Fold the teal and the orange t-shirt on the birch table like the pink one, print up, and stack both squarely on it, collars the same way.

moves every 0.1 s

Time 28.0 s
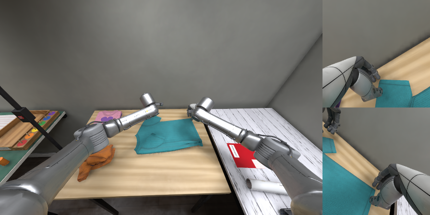C540 R554653409500600501484499599026t515529634i525572635m507572635r489572631e607602307 L478653420499600501515501401025t515469634i525428636m506428636r488428631e431597320

R497517509 L498516508m500501499
R498514505 L498514504
R499511501 L499511500
R499508499 L499509498
R499507498 L500507498
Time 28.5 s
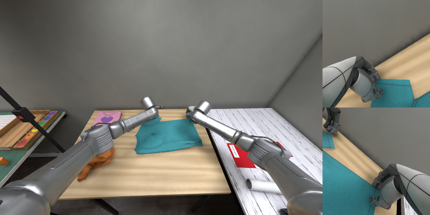C540 R554661411500600502484498599026t515529634i525572635m507572635r489572631e603604308 L478661422499600502515502401025t515470634i525428636m506429635r488428631e436598320

R499506498 L499506498
R499505499 L499505498
R500503499 L499503499
L499501499
hold
hold
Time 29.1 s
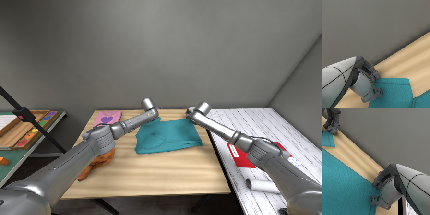C540 R554662411500600502484498599026t515530634i525572635m507572635r489572631e602605308 L478662422499600502515502401025t515470634i525428635m506429635r488428631e437599320

R500502498t500501500m500499500r500497500 L499501497r500502500
R500502496t500505499i499497500m500498500r500494500 L500501495t500496499i500503499m500501500r500506500
R500502495t501509498i499495499m500497499 L500501495t500492499i500505499m500502500
R500502494t501511497i499494498m500496498r500496500 L499501495t501491498i499506499
R500502495t500509498i500495499m500497499 L499500495t500492498i499505499m500502499e497498501
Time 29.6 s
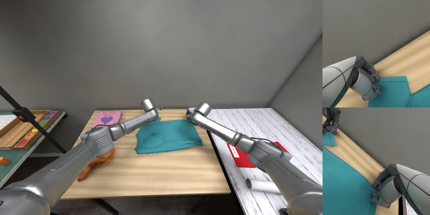C540 R554663409500600502484498599011t517540632i524566634m506568634r489566631e603606307 L478662421499600502515502401013t517462632i524434634m506431635r488434631e436600319

R500501495t500505499 L499500495t500494498i500504499m500503499r500502500e498499501
R500500495t499502500r500499500 L500500495t499497499e500501499
R501500495t499502500i500498500m500498500r500498500 L500500494t499498500
R501500494t499502500r500498500 L500499494t499499500i500501500m500501500r500501500
R500500494t499502499i500498499m500498500r500498500 L500499495t499499500r500501500
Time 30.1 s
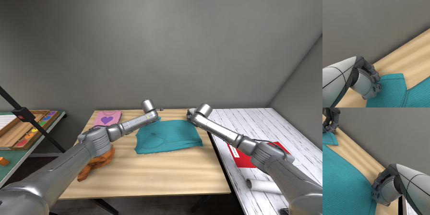C540 R554662407500600502484498599005t518544632i524563634m506565634r489564631e604607305 L479662418499600502515502401006t517458631i524437634m506434634r488436631e433600318

R500501495t499502499i500498499m500498500r500498500 L500500495t499498500i500502500m500501500r500502500
R500500495t499502500i500498500 L499500495t499498500m500501500
R500500496t499501500 Lt499498500m500502500
Rt499501500r500499500 Lt499498500i500502500r500501500
Rt499502499i499497499m500498500r500498500 Lt499498500r500502500
Rt499502499 Lt499498500i499502500m500502501
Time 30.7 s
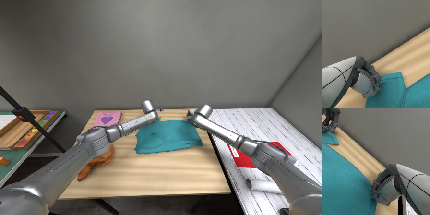C540 R554663406500600502484498599001t518545631i524562634m506563634r489561631e605607304 L479662417499600502515502401001t518455632i525439634m506436634r488439631e432601318

Rt499502500 Lt499498499m500502500r500502500
Rt499502500 Lt499497499i500503500m500502500r500502500
Rt499502499 Lt499497499m500502500
Rt499503499r500499500 Lt499497499i500503499
Rt499503499m500499500 Lt500496499i499503499r500501500
Rt499503499 L500499498t500496499m500501500
R500499499499500500500t499503499 L500496497t500496499r500501500
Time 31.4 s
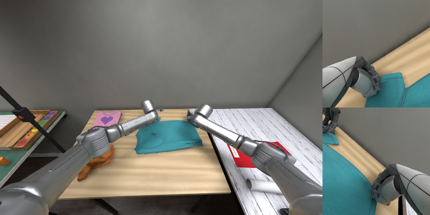C540 R554663406500600502484498599000t518545631i524562634m506562634r489559631e605607304 L479662417499600502515502401000t518455632i524440634m506439634r488442631e432601318

R500498498t499503499 L500492497t500496499i500504499m500501500r500501500
R500497498t499503499 L500490496t500495499r500501500
R500496498t499503499 L500489495499500499500t500495499i500505499m500501500
R499495498t499503500 L500488494t500495498r500501500
R499495497499500500500t499503500 L499488494t500494498i499506498m500502499r500502500
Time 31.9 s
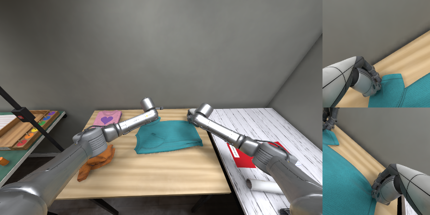C540 R554661405500600501484499599000t518546632i524562634m506562634r489559631e606606304 L479657415500600501515501401000t518455633i525440635m506441634r488443631e429600317

R500495497t499503499i500497499 L500488493t500494498
R500495497t500503499i500496500m500499500r500499500 L500488491t500494498
R499495497t500503499 L501487490t500494498m500501500
R499495496502500500500t500504499i500496499m500498500 L501487489t500494498
R500494495504500500500t500505499i500496499r500499500 L501486486502500501500t500494498
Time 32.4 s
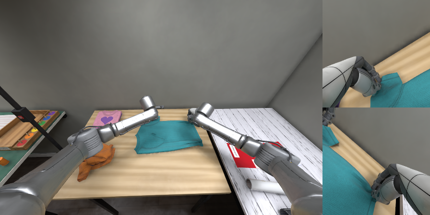C540 R555659404500600502484498599000t518545632i525561635m506561634r489558631e607606303 L480651410500600502515502401000t518455633i525440635m506442634r488445631e425600317

R500494494505500501500t500505499m500498500 L502486483503500501500t500494498e489501496
R500494493505500501500t500505498i499495498r500498500 L502486480504500500500t500494498e488502496
R500495492506500501500t500506498m500497499 L502486478504500500500t500494498
R500495493506500501500t500506498 L502487478504500501500t500494498
R501495493506500501500t500506498 L503489477504500501500t500494498
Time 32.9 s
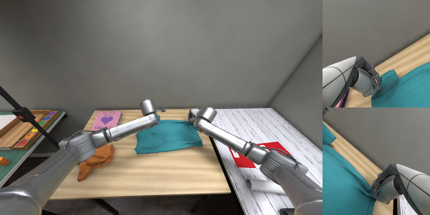C540 R555656401498599513485487598000t518546633i524561635m507559635r489556631e611609298 L482643400499599510515510402000t518455633i525440635m506442634r488445631e417603313

R501495493507500501500t500506498 L503491477504500501500t500494498
R500497492507500501500t500506498 L502492477504500501500t500494498
R499497492507500501500t500506498 L502493477504500501500t500494498
R500497492507500501500t500506498e503507488 L503495477504500501500t500494498e494506493
R500498492507500501500t500506498 L503498476505500500500t500494498e494507492
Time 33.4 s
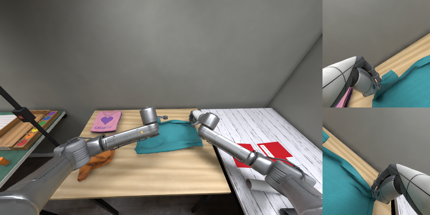C540 R556655398496597524485475596000t518546633i525561635m507559635r489556631e614614290 L483640389497598518515518403000t518455633i525440635m506442634r488445631e413607308

R501500492507500501500t500506498 L503500475505500500500t500494498e495509490
R500500491508500501500t500506498 L503503473505500501500t500494498e496511489
R500500491508500501500t500506498 L503504474505500501500t500494498
R500501492507500501500t500506498 L503507474505500501500t500494498
R501501492507500501500t500506498 L503508476504500501500t500494498
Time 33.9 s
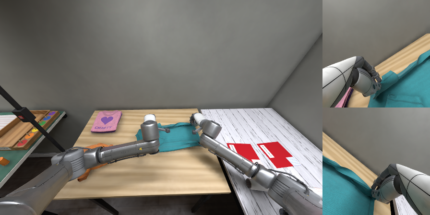C540 R556655395494592539486461591000t518546633i525561635m507559635r489556631e614620281 L486642374496596529515529405000t518454633i525440635m506442634r488445631e411614302

R500502492507500501500t500506498 L502509477504500501500t500494498
R500502493507500501500t500506498 L502509479504500501500t500494498i499506498
R500502494506500501500t500506498 L502510481504500500500t500494498e498508491
R500502494505500501500t500505498 L502512482504500500500t500494498
R500503495505500501500t500505498 L502512483503500501500t500494498
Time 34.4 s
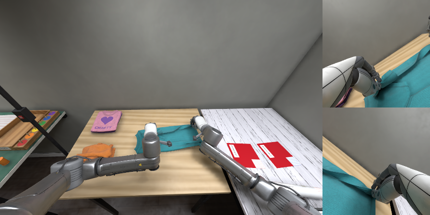C540 R557657392492587549487451586000t518546633i525561635m507559635r489556631e611627272 L487648364495593536514537408000t518454633i525440635m506442634r488445631e410620295

R500503495505500500500t500506498 L502513484503500501500t500494498
R500503495505500500500t500506498 L501513485503500500500t500494498
R501503495504500501500t500506498 L501513486503500500500t500494498
R500503495504500501500t500506498 L501513487t500494498
R500503496504500500500t500506498 L501513488502500500500t500494498e500504494
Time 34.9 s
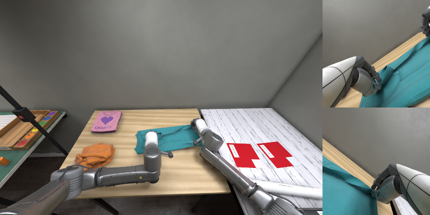C540 R557658390491583556487444582000t518546633i525561635m507559635r489556631e606633265 L488656357494591541514541410000t518454633i525440635m506442634r488445631e410625289

R499502497t500506498 L501508492t500494498
Rt500506498 Lt500494498
Rt500506498 Lt500494498
Rt500506498 Lt500494498
Rt500505498 Lt500494498
Rt500505498 Lt500494498
Rt500505498 Lt500494498
R499498500498500500500t500503499i500496499m500499500r500501500 L499499499499500500500t500497499i499505498m500500501r500499500
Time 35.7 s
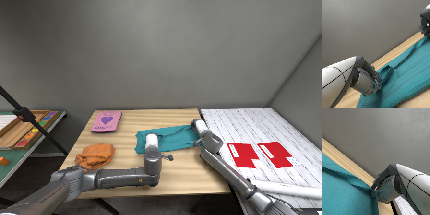C540 R557659390491582556487443581000t518546633i525561635m507559634r489556631e605634263 L488657356494591541514542410000t518454633i525440635m506442634r488445631e410625289

R499498500496500500500t499497501i500499500m500502500r500505500 L499499499497500500500t499503501i500501500m500497501r500495500
R500498499494500499500t498492502i500503501m500504501r500508500 L499499499496500500500t499508501i500496500m500495501r500491500
R500499499494500499500i500502501r500506500 L500498499497500499500t499507501i500498500m500497500r500494500
R500497499494500499500t499492501i500506501m500505501r500506500 L500498499497500499500t499507501i500495500m500495500r500494500
R499498498494500499500t500498500i500501500m500501500r500501500e512487514 L500498499496500500500t499503500i500498500m500498500r500498500
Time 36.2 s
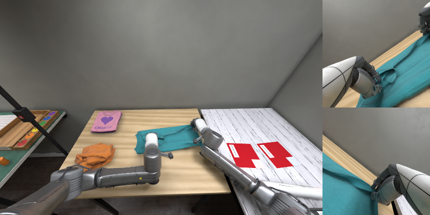C540 R557659390492587548486451586010t516538635i525564636m507564636r489564631e610629269 L488657356495593536514536408009t516462634i525437635m506437635r488436631e410625289

R499498499494500499500t499496500i500503500m500503500r500503500 L500498499496500500500t499505500i500495500m500495500r500496500
R500498499494500499500t500499500i500500499m500500499r500501500 L499498498496500499500t500502500i500498500m500498500r500499500
R500497499495500499500t499496500i500504500m500504500r500504500 L499499498496500499500t499504500i500496500m500496500r500496500
R500498498495500499500t500499500i500501500m500501500r500501500 L499499498497500499500t500502500i500498500m500498500
R499498498494500499500t499497500i500504500m500504500r500504500 L500498498497500499500t499505500i500495500m500495500r500495500
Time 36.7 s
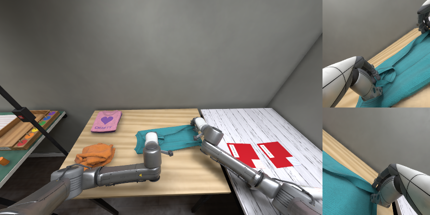C540 R557659389494592539486461591018t516534634i525567635m507567635r489568631e615623275 L489657355496596529515529406020t516467634i525432635m506431635r488431631e410625290

R499498498494500499500t499494500i500506500m500506500r500506500 L500498498496500500500t499506500i500494500m500494500r500494500
R500498498493500499500t499493500i500507500m500507500r500507500 L500498498496500500500
R500497497493500499500 L499498497496500499500
R500498496493500499500 L499498495497500499500
R500498496492500499500 L500498494497500500500
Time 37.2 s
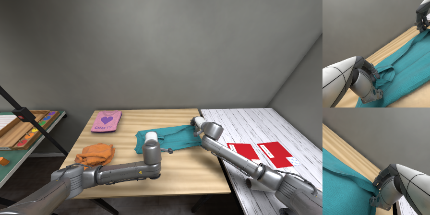C540 R557658387496596527485473595032t515527634i525574635m507575635r489575631e618617280 L489656353497598522515522404031t515473634i525426635m506426635r488425631e411625290

R500498495492500499500 L500498495496500500500
R500497495493500498500 L500498495496500499500
hold
hold
hold
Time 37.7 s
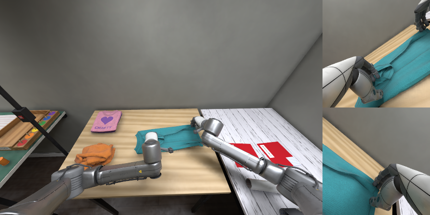C540 R558658386498598517485482597032t515527634i525575635m507575635r489576631e619614284 L489656351498598517515517403031t515473634i525426635m506426635r488425631e411625290

R499497499499500500500 L499493503497499500500e501494508
R499495499r500499500 L499488507494498499500
R499494499499499500500 L499489509492498499500
R499495498499499500500 L499491510492498499500
R500494498499499500500t500501500 L500492510493498499500
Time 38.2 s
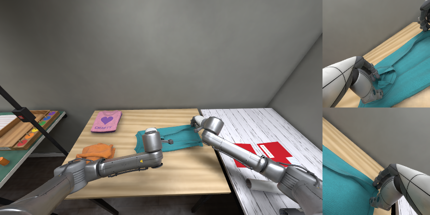C540 R557657385497599516484484597032t515526634i525575635m507575635r489575631e620612285 L489652355499600506518506402031t515473634i525426635m506426635r488425631e413622294

R500494499498500500500 L500494510493498498500
R500494499498500499500 L500497513492498498500
R499493499 L500500515492498498500
R499493499499499500500e503492506 L501501516492498498500
R499494499498499500500i500499500m500499500 L502501516492498498500
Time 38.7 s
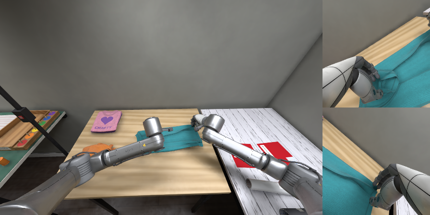C540 R558654385498599513483487598031t515527634i525575635m507575635r489575631e622609287 L490651362502600491522490403031t515473634i525426635m506426635r488425631e418619300

R500494499 L502502514492498498500
R499495499498499500500 L502503510492498498500
R499495499498496499500 L502505504495499499500
R499495499499493499500 L501507500e502498502
R499495499499490500500 L501509499
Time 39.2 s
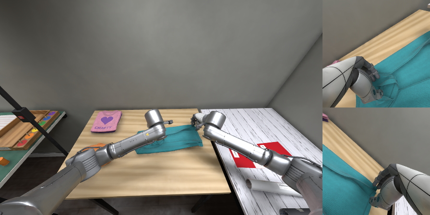C540 R558652385498600510477490597031t515527634i525574635m507574635r489575631e623605288 L491654366505598479524479405031t515473634i525426635m506426635r488425631e422617303

R500495499499489499500 L501509499
R500495500499489499500 L501507499
R500495500499489500500 L501503498
R499495501499489500500 L502501495
R500495501499489499500 L502500492
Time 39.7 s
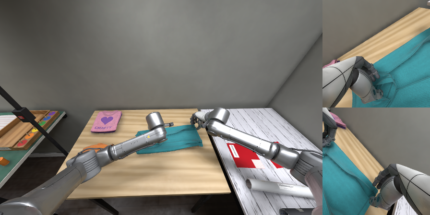C540 R558650385498600507457492590030t515527634i525574635m507574635r489575631e627597291 L492658366505598480524479405031t515473634i525426635m506426635r488425631e423618302

R499495501499488499500 L502499490
R499496500499488499500 L503499488
R499495501500488500500 L503499487
R500496501499489500500 L502499486
R500495502499489499500 L502499486
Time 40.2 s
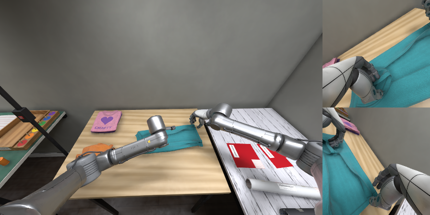C540 R558648386498600506439494579030t515527634i525574635m507574635r489575631e630588295 L494657361505598480524479405031t515473634i525426635m506426635r488425631e423621299

R499496502499488499500 L502500487
R499496502499489499500 L502500488
R499497502499490500500 L503499488
R499497502499490500500 L503499487
R499497502499490499500 L502499487e500502499
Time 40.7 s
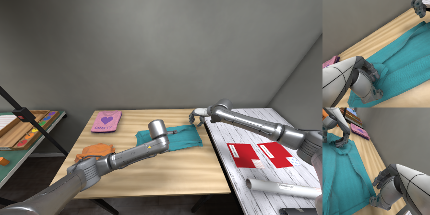C540 R558647388498600503424496565030t515527634i525574635m507574635r489575631e629581300 L496658354505598480524479405031t515473634i525426635m506426635r488425631e424623297

R499497501499490499500 L502499488e500501499
R499497502499491499500 L502499489e501502498
R499497502499492499500 L503499491
R499497502500492499500 L503498493
R500498502500492499500 L504497495502504500500
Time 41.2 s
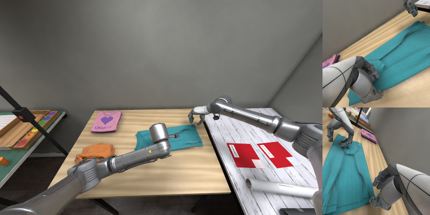C540 R558646389499600502413498549030t515527634i525574635m507574635r489575631e626578305 L498657348505598480524479405031t515473634i525426635m506426635r488425631e424624295

R499498502499493500500e492496510 L505495496503508500500
R499498502499493500500 L506491497504509500500
R499498501500493499500 L507488497504510500500
R499498501500494499500 L508485497504510500500
R499498502499495500500 L509482497504509500500
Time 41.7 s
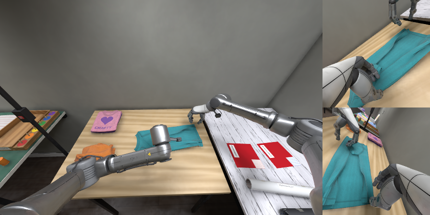C540 R558646390500600501407499538030t515527634i525574635m507574635r489575631e623577308 L501653347502599486509486401031t515473634i525426635m506426635r488425631e423622298

R499499502499494500500 L510481497504509501500
R499499501500494499500 L510482498504509500500
L506489499502506500500
hold
R499498499500500500500
